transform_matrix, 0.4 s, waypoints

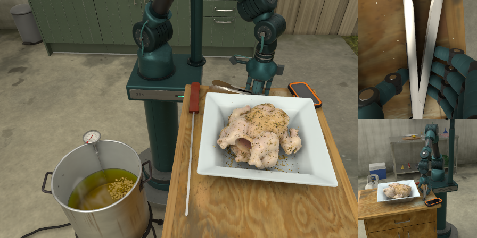R 278 408 885, -1 -3 -100, -97 25 0, 28, tips 0 -21 144, 35 29 146, 12 27 147, -12 24 146, -35 22 147. Camera 1135 250 1534, -73 -10 -67, -11 99 -3
matrix: -0.250 -0.968 -0.008 0.278 -0.968 0.250 -0.029 0.408 0.030 0.000 -1.000 0.885; gripper: 0.028; thumb: 0.000 -0.021 0.144; index: 0.035 0.029 0.146; middle: 0.012 0.027 0.147; ring: -0.012 0.024 0.146; little: -0.035 0.022 0.147

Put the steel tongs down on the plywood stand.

matrix: -0.296 -0.955 -0.009 0.276 -0.955 0.296 -0.028 0.408 0.030 0.000 -1.000 0.885; gripper: 0.048; thumb: 0.000 -0.034 0.143; index: 0.035 0.038 0.146; middle: 0.012 0.034 0.146; ring: -0.012 0.032 0.145; little: -0.035 0.031 0.146
